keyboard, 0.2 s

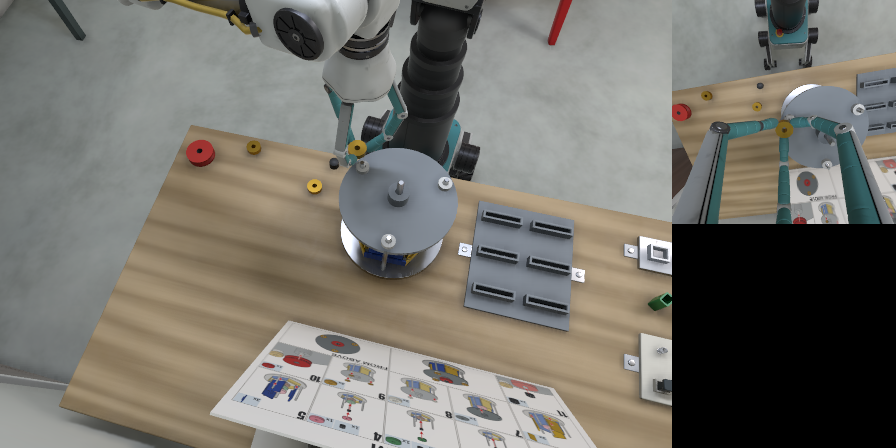R 15 558 375, 0 100 1, 59 1 -81, 21, tips 0 -16 199, 15 9 199, -15 9 199. Camera 738, -3 91 41, 100 3 0

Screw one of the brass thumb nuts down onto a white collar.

> d3 f4 s2 q2 x15
